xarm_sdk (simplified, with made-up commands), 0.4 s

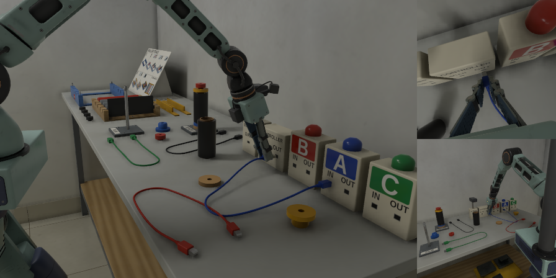R 672 169 909, 39 11 -92, 26 -96 0, 16. Base. Camera 330 -764 1244, 18 94 -29, 98 -19 0
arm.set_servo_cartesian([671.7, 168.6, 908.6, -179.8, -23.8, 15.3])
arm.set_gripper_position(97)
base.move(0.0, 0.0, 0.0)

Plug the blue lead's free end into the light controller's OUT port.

arm.set_servo_cartesian([679.3, 170.2, 908.8, -179.8, -23.8, 15.3])
arm.set_gripper_position(0)
